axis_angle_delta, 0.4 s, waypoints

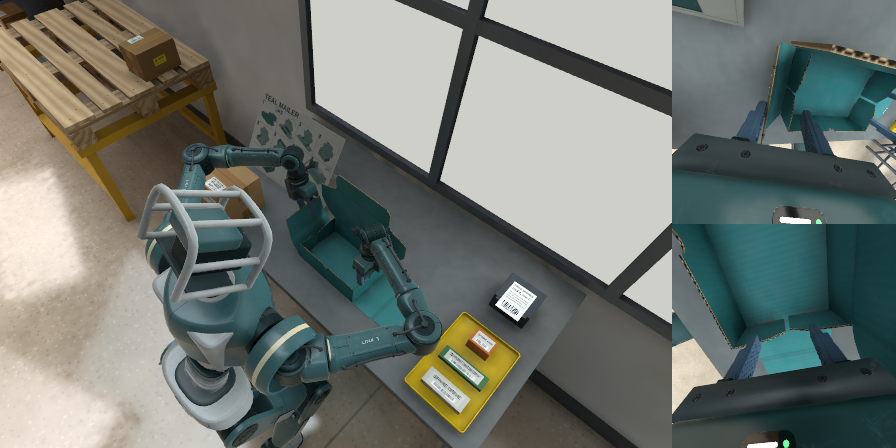R 445 -128 85, 1 1 -100, 100 -1 1, 68. L 457 162 143, -1 -26 -97, -3 -97 26, 48. Base. Camera -117 -547 1234, 43 43 -79, 70 -71 -1

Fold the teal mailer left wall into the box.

right position: 0.1 -0.1 -1.0; rotation: -0.29 -0.64 -0.71 0.3; gripper: 6.8
left position: 0.3 9.2 -0.8; rotation: 1.00 0.00 0.00 6.5; gripper: 3.6
base: 0.0 0.0 0.0
